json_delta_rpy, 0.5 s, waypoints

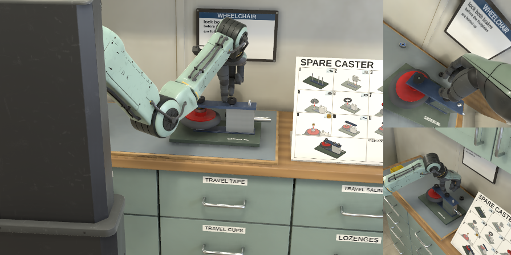R 686 -295 1040, 0 0 -100, 100 -4 0, 29, tips 24 34 148, 31 82 150, 8 83 149, -13 48 80. Base. Camera -1099 -354 1788, 90 8 -43, 9 -100 0

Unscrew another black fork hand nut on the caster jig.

{"arm": {"position": {"x": 0.3, "y": -35.5, "z": 0.0}, "rotation": {"roll": 0.2, "pitch": 0.1, "yaw": -0.1}, "grip": 0.32, "thumb": {"thumb_x": -4.2, "thumb_y": -7.6, "thumb_z": 0.4}, "index": {"index_x": 0.0, "index_y": 0.3, "index_z": 0.0}, "middle": {"middle_x": -0.1, "middle_y": 0.6, "middle_z": -0.1}, "ring": {"ring_x": 0.0, "ring_y": 0.0, "ring_z": 0.1}}, "base": {"forward": -0.3, "left": 0.0, "turn_left": -0.1}}
